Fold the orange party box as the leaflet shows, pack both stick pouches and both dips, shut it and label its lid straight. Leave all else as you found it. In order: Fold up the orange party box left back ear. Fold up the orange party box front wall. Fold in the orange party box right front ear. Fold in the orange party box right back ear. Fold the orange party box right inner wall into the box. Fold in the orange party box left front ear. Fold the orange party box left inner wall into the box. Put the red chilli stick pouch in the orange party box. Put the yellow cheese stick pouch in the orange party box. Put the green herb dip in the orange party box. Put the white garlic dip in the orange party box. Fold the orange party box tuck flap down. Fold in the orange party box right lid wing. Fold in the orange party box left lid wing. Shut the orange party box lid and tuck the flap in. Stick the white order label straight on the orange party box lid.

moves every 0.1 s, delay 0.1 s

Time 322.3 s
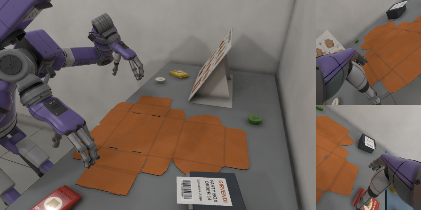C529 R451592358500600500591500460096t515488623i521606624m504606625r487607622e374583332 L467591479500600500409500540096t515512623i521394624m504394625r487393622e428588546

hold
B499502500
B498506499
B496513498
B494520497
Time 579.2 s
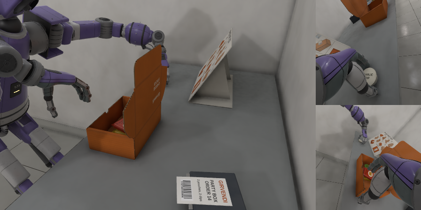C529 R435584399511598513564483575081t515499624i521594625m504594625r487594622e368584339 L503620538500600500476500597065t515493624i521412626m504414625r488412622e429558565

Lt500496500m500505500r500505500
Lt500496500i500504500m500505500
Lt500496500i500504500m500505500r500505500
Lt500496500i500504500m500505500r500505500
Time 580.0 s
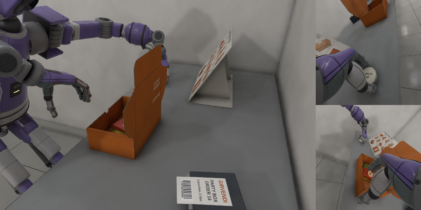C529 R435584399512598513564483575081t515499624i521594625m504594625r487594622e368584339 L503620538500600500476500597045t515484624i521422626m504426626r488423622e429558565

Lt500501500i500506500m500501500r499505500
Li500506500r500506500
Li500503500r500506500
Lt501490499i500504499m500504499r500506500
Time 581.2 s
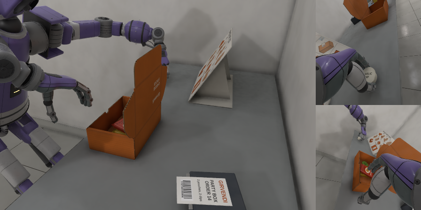C529 R440584388511598513564482575081t515499624i521594625m504594625r487594622e366583338 L503613538500600500476500597038t516481624i521428625m503429625r487434622e428557565

R516500458 L499458494500499500500
R516500459 L497457486500498501500
R516500458 L492469470500496501500
R515500461 L489485456500494500500
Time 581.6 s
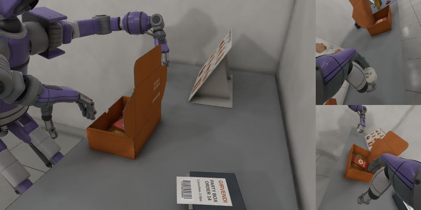C529 R446584372511598514564482575081t515499624i521594625m504594625r487594622e366581337 L502598534500600500473500596038t516481624i521428625m503429625r487434622e427554566

R509501476 L487494449500494500500t499485497m501507498
L486497449499494500500t499483497i500510498
R501500500 L486497447499494500500t500481497i500511498m501508498
L486497447499494500500t501480496i500512497
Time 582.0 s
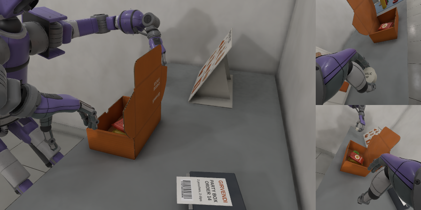C529 R449584364511598513564482575081t515499624i521594625m504594625r487594622e369580337 L495595510500600501464499593037t515481624i521429625m504429626r487434622e425554567

L487498447499494500500m500509497
R500500500 L486498447499493500500t501481496e514500492
L486497447499493500500e518499489
L487496449499494500500
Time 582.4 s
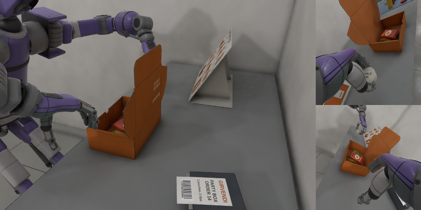C529 R449584364511598513564483575081t515499624i521594625m504594625r487594622e369580337 L490594490500600500456500590037t515481624i522429625m504429625r487434622e429554565

L486497448500494500500
L486497447500494500500
L486497447499494500500
L487497449499494500500
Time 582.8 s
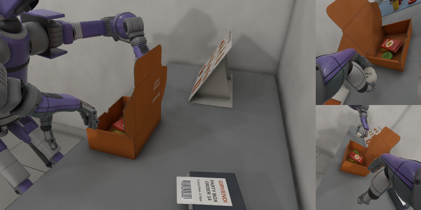C529 R449584364511598513564483575081t515499624i521594625m504594625r487594622e369580337 L484593466500600500447500585037t515481624i522429625m504429625r487434622e443555554

L486497447499493500500e530499465
L487497449500493500500
L487497449500494500500
L486498447500494500500
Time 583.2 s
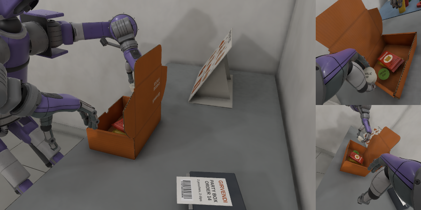C529 R449584364511599513564483575081t515499624i521594625m504594625r487594622e369580337 L478591443500600500439500580037t515481624i522429625m504429625r487434622e455555537

L486497447500494500500e523496448
L486497447499494500500e519495446
L487497449499494500500e514495447
L487499450500494500500t502484497i499509498m501508498
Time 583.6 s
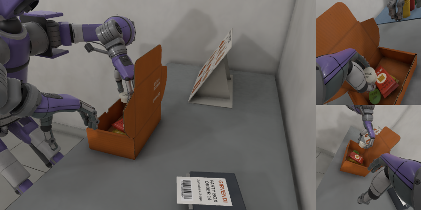C529 R449584364511599513564483575081t515499624i521594625m504594625r487594622e369580337 L473591424500600500433500575037t515481624i522429625m504429625r487434622e462554520

L488508454500494499500t502482496i499511498
L489520460500495499500t502481496m501509497
L493531476499497500500
L497540490e498521491
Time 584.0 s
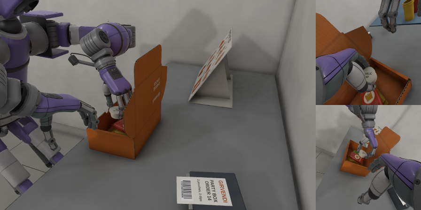C529 R449584363511598513564483575081t515499624i521594625m504594625r487594622e369580337 L468597404500600500427500569037t515481624i521428625m504429626r487434622e465557496

L500545498e498522500
L500542500
L500532500
L500519500
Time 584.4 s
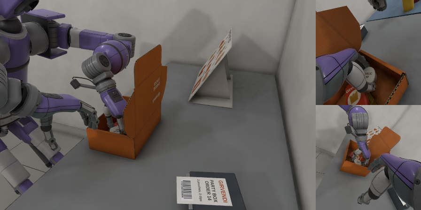C529 R449584364511598513564483575081t515499624i521594625m504594625r487594622e369580337 L468614404500600500427500569037t516481624i521428625m504429626r487434622e464566496

L500513500
L500512501
L500507500
hold
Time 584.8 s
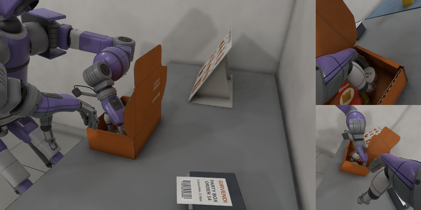C529 R449584364512598513564483575081t515499624i521594625m504594625r487594622e369580337 L468619404500600500427500569037t516481624i521428625m504429626r487434622e463569496

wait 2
Rt500506500i500494500m500494500r501495500 Lt500490499i499506499m500505499
Rt500511500i500488500m500489500r501489500 Lt500499500i500501500m500501500
Rt500512500i500488500m500488500r500488500 Lt500501500i500499500m500499500r500499500
Rt500503500i500499500m500498500r500494500 Lt500501500i500498500m500498500r500498500
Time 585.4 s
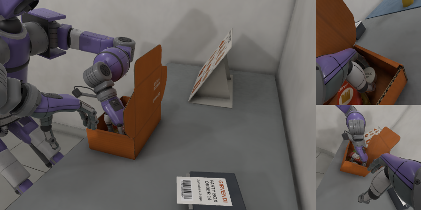C529 R449584364512598513564483575071t515504624i521589625m504589625r488590622e369580337 L468619404500600500427500569039t515482624i521428626m504428626r487434622e463569496

Rt500506500i500497500m500499500r500495500 Lt500501500i500498500m500498500r500497500
Rt500501500i500497500m500498500r500498500 Lt500502500i500497500m500497500r500496500
Rt500504500m500495500r500497500 Lt500508500i500491500m500490500r500488500
Rt500499500i500499500m500499500 Lt500511500i500488500m500488499r500486500
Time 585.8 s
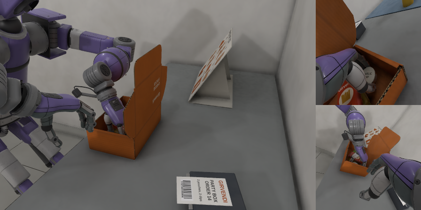C529 R449584364512598513564483575057t515511624i521582625m504584625r488581622e369580337 L468619404500600500427500569043t515484624i521425626m504426626r487432622e463569496

Rt500509500i500496500m500498500 Lt500508500r500486500
Rt500501500i500499500m500498500 Lt500503500r500490500
Rt500505500i500497500
Rt500498500i500501500
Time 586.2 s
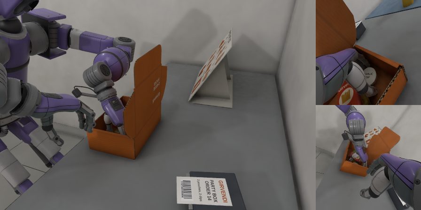C529 R449584364512598513564483575049t515516625i521579625m504580625r488580622e369580337 L468619404500600500427500569064t515493624i521414626m504414625r487415622e463569496

hold
Ri500501500
R499502507498498498500 L500495500
R497505519493493495500 L500485500
R496507528489489492500 L500476500
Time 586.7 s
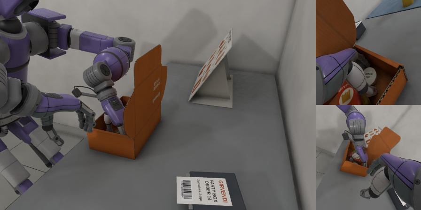C529 R449585366513599511562483577050t515514625i521579625m504580625r488580622e369581338 L468617404500600500427500569064t515493624i521413626m504414625r487413622e464567496

R495508531488488491500 L500471500e503480500
R495509531489489491500 L500464501
R495509530489489492500 L500454501500501499500
R495509531489488491500 L500452504500506497500
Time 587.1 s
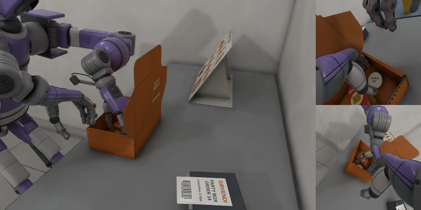C529 R447587376524597499548490587050t515514625i521579625m504580625r488580622e368583338 L468606404500600500427500569064t515493624i521413626m504414625r487413622e464561496

R495508530489488491500 L501462508500512495500
R495509531489488491500 L502472511500516493500
R496509531488488491500 L502481512500518492500
R497507524491491493500 L502486512500518492500
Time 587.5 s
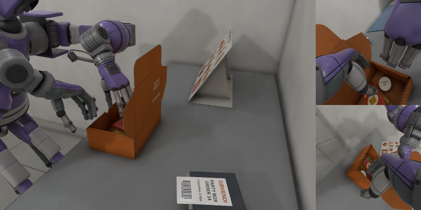C529 R446592391539591486530502595050t515514625i521579625m504580625r488580622e372587341 L469589407508600499441506581064t515493624i521413626m504414625r487413622e465553503

R498503511 L502487512499518493500e498494525
R499500502 L502487512499518493500
L502487513500518492500
L502487513499517492500
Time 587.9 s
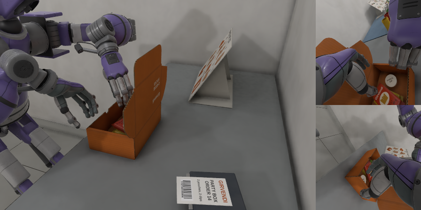C529 R445593395544588483524506597050t515514625i521579625m504580625r488580622e373588341 L470584412518598495463512592064t515493624i521413626m504414625r487413622e464551511

L502487513499518493500
L502487512500518493500
L502487512500518492500
L502487512499518492500
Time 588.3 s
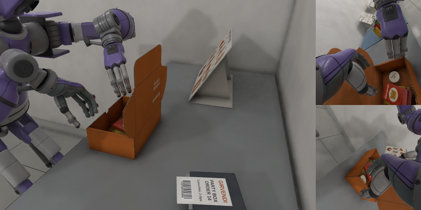C529 R445593395544588484524506597050t515514625i521579625m504580625r488580622e373587341 L471577418528595487493515599064t515493624i521413626m504414625r487413622e462550521

L502488513499518493500
L503488513500518493500
L503488512500517492500e495498513
L503488512500517492500e495497512
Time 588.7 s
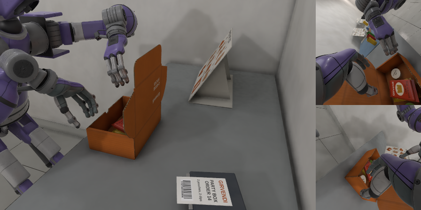C529 R445593395544588484524506597050t515514625i521579625m504580625r488580622e373587341 L472572422533592479518516597064t515493624i521413626m504414625r487413622e460550526

L502487513499518492500
L502488513500518493500
L503488513500518493500
L503487513500518492500
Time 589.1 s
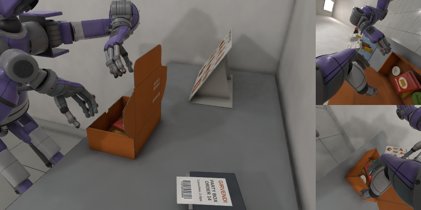C529 R445593395544588484524506597050t515514625i521579625m504580625r488580622e372587341 L473567427536588469544513589064t515493624i521413626m504414625r487413622e458550531

L503488513500518492500
L503488512500518492500
L503488512499518492500
L503488512499517492500
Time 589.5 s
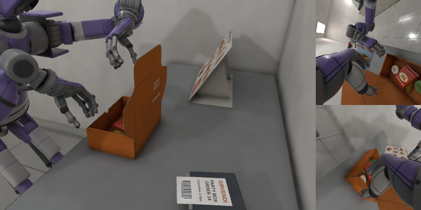C529 R445593395544588484524506597050t515514625i521579625m504580625r488580622e372587341 L474560433537583457570506571064t515493624i521413626m504414625r487413622e458551532

L504487513500518492500
L504487512500518493500
L503488512500518493500e502493495
L503488512500517492500
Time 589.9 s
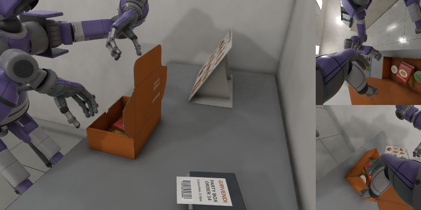C529 R445593395544588484524506597050t515514625i521579625m504580625r488580622e372587341 L476555437533579448585499553064t515493624i521413626m504414625r487413622e458551531

L504487513500517492500
L504487512500518492500
L504487512500518492500
L504487512500518492500
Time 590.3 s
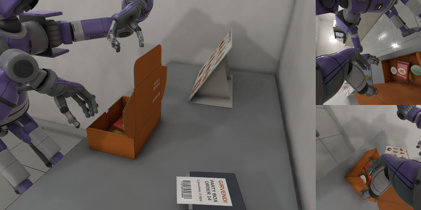C529 R445593395544588484524506597050t515514625i521579625m504580625r488580622e372587341 L477549443526574438596487526064t515493624i521413626m504414625r487413622e459548528

L504488512500517492500
L504488512500517492500
L503488511500517492500
L503487511500517493500
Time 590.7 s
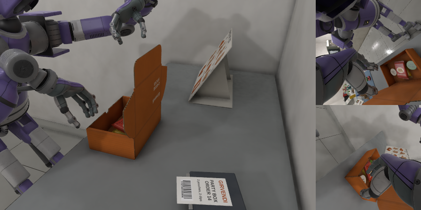C529 R445593395544588484524506597050t515514625i521579625m504580625r488580622e372587341 L478544447519571432597478503064t515493624i521413626m504414625r487413622e460546524

Re500500499 L504487512500518492500e501485491
L504487512500518492500e498479495
L504487511500518492500e491467504
L503489509500514494500e489467507
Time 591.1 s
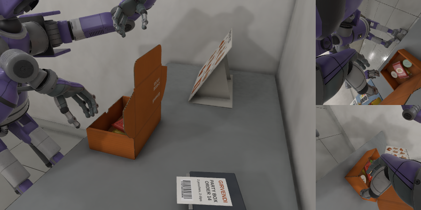C529 R445593395544588484524506597050t515514625i521579625m504580625r488580622e372587341 L479539452508569428592467478064t515493624i521413626m504414625r487413622e461540521

hold
L501499501500501499500
hold
L500500500
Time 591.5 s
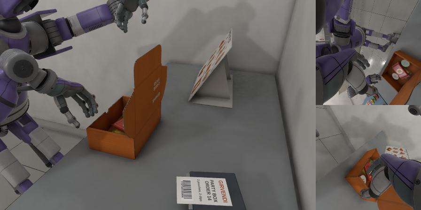C529 R445593395544588484524506597050t515514625i521579625m504580625r488580622e372587341 L480536455503569427586462467064t515493624i521413626m504414625r487413622e458531522

hold
B502500500
B510502502
B523504506
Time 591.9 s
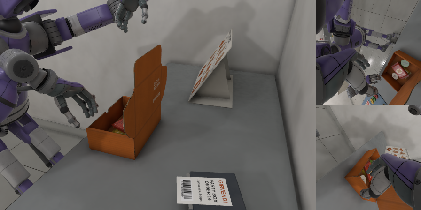C529 R445593395544588484524506597050t515514625i521579625m504580625r488580622e374587341 L480536455503569427586462467064t515493624i521413626m504414625r487413622e459531522

B532506509
B530505508
B518503505
hold
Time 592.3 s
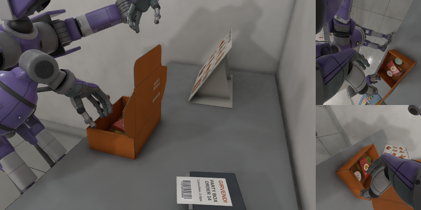C529 R459593395544588485522506597050t515514625i521579625m504580625r488580622e386587340 L492536455505569428587462469064t515493624i521413626m504414625r487413622e468531523

hold
hold
hold
hold
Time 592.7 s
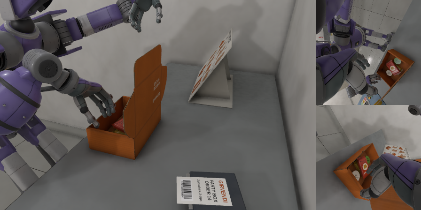C529 R459593395544588485522506597050t515514625i521579625m504580625r488580622e387587339 L492536455505569428587462470064t515493624i521413626m504414625r487413622e469531523

hold
hold
hold
hold
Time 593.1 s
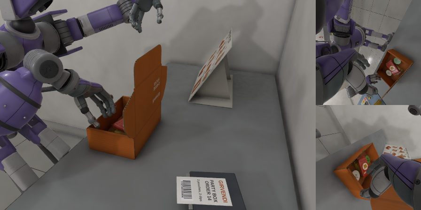C529 R459593395544588485522506597050t515514625i521579625m504580625r488580622e387587339 L492536455505569428587462470064t515493624i521413626m504414625r487413622e469531523

R503511499 L504507492
R505523498 L508513485499500499500
R506529497 L513516479
R506528498 L514515480
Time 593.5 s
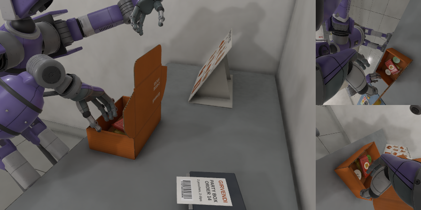C529 R460597395544588485522506597050t515514625i521579625m504580625r488580622e386589340 L494538452505568427587461470064t515493624i521413626m504414625r487413622e470532521

R506527498 L509509487
R506526498
R503516499
hold
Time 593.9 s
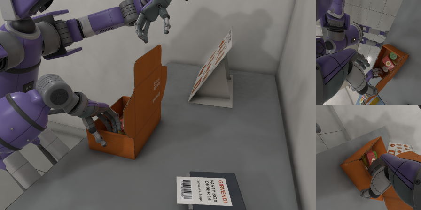C529 R463610393544588485522506597050t515514625i521579625m504580625r488580622e382594342 L498542446505568427587461470064t515493624i521413626m504414625r487413622e472534516

R500501500 L500500500
hold
R500500500
hold
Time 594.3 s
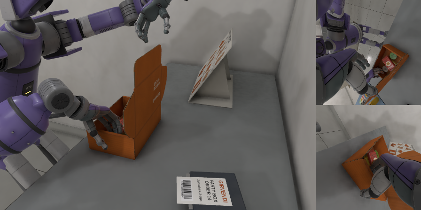C529 R463611393544588485522506597050t515514625i521579625m504580625r488580622e382594342 L498542447505568427587461470064t515493624i521413626m504414625r487413622e472534516

R500499500
R500499500 L499501501
hold
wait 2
Rt500505500i500495500m500495500r500495500 L500506492t500494500i500504500m500505500r500504500
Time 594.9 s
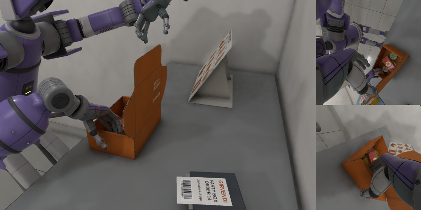C529 R463610394544588485522506597050t515514625i521579625m504580625r488580622e382594342 L498543447505568427587461470064t515493624i521413626m504414625r487413622e472534516

L501513485
Rt500505500i500495500m500495500r500495500 L501517482i500504500m500505500r500504500
Rt500504500i500495500m500495500r500494500 L501517482t500496500i500504500m500505500r500505500e503503492
Rt500504500i500495500m500495500r500495500 L501517483t500496500i500505500m500505500r500505500
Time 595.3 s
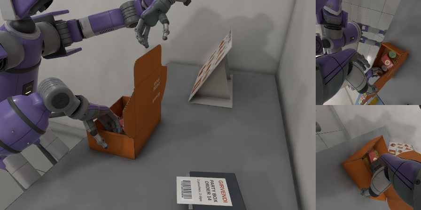C529 R463610393544588485522506597041t515519625i521574625m504574625r488575622e382594342 L498548441505568427587461470054t515487624i521417626m504419625r487417622e473536513

Rt500504500i500495500m500495500r500494500 L501515484i500505500m500505500r500505499
Rt500505500i500495500m500495500r500494500 L501510490t500496500i500505500m500505500r500505499
Rt500505500i500495500m500495500r500494500 L500503496t500496500i500506500m500505500r500505500
Rt500505500i500495500m500495500r500494500 Lt500496500i500506500m500505500r500505500
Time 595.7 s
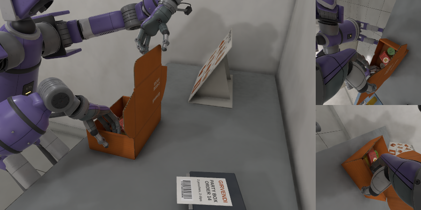C529 R463610393544588485522506597031t515523625i521569625m504569625r488569622e382594342 L498553436505568427587461470045t515484624i521423626m504424625r487423621e474538511

Rt500505500i500495500m500495500r500494500 Lt500496500i500506500m500505500r500505500
Rt500505500i500495500m500495500r500494500 Lt500496500i500506500m500505500r500505500
Rt500505500i500495500m500495500r500494500 Lt500496500i500506500m500505500r500505500
Rt500505500i500494500m499495500r500494500 Lt500496500i500506500m500505500r500505500
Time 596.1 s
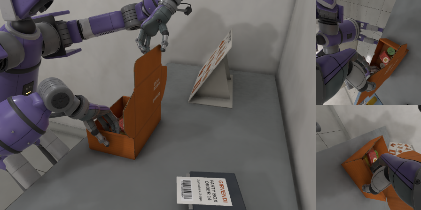C529 R463610394544588485522506597018t515530625i521562626m505562626r488560622e382594342 L498553436505568427587461470032t515478625i521431626m504431625r487430621e474538511

Rt500505500i500494500m499495500r500494500 Lt500495500i500506500m500505500r500505500
Rt500506500i500494500m500494500r500494500 Lt499495500i500506500m500505500r500505500
Rt500506500i500499500m500494500r500495500 Lt499495500i500506500m500505500r500505500
Rt500501499i500500499m500494499 Lt500495500i500506500m500505500r500505500
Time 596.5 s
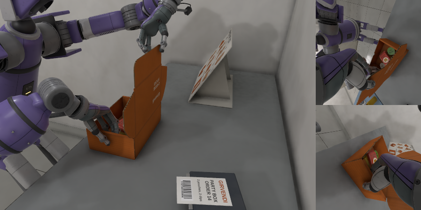C529 R463610394544588485522506597008t515534625i521558626m504557626r487554622e382594342 L498553436505568427587461470022t515474625i521437626m504437625r487435622e474538511

Rt500511496i499492497m500498498r500497499 Lt500495500i500507500m500505500r500505500
Rt502527488i499482493m501494495r501495497 Lt500495500i500507500m500505500r500505500
Rt505541478i498476489m501490494r501493497 Lt500494500i500507499m500505500r500505500
Rt506543475i498475487m501488493r501493497 Lt500494500m500505500r500505500
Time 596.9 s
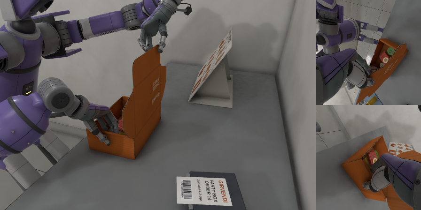C529 R463610394544588485522506597004t516536624i522555625m504554625r487552622e382594342 L498553436505568427587461470008t515468625i521446626m504443625r487442622e474538511

Rm501489494 Lt500498500m500505500r500505500
Ri497475487 Lt501491497i499506498m500501499r500508500
Rr502492497 Lt503475490i498515494m500505497
Lt505461479i498523488m501508494
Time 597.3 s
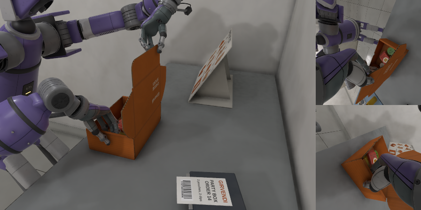C529 R463610393544588485522506597003t516537624i521555625m505554625r487552622e382594342 L498553436505568427587461470002t515465625i521448626m504448625r487449622e474538511

Lt506460477i498527485m501509494
Li499530484m501509496r500502500
Lt505462478m500509495
hold
